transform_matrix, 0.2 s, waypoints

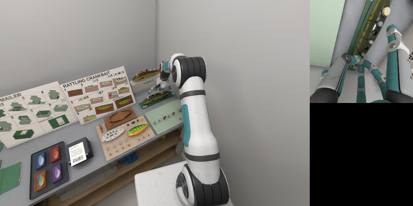R 745 -68 80, 19 4 -98, 95 -25 17, 9, tips 0 -12 146, 93 -30 144, 7 10 146, -8 10 146, -100 -32 140. Base. Camera 19 167 814, 63 -16 -76, -25 -97 0
matrix: 0.241 0.952 0.190 0.745 0.967 -0.253 0.043 -0.068 0.089 0.173 -0.981 0.080; gripper: 0.009; thumb: 0.000 -0.012 0.146; index: 0.093 -0.030 0.144; middle: 0.007 0.010 0.146; ring: -0.008 0.010 0.146; little: -0.100 -0.032 0.140
base: 0.000 0.000 0.000

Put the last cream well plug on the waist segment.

matrix: 0.241 0.952 0.190 0.745 0.966 -0.253 0.043 -0.069 0.089 0.173 -0.981 0.076; gripper: 0.000; thumb: 0.000 -0.004 0.141; middle: 0.003 0.005 0.142; ring: -0.003 0.004 0.141
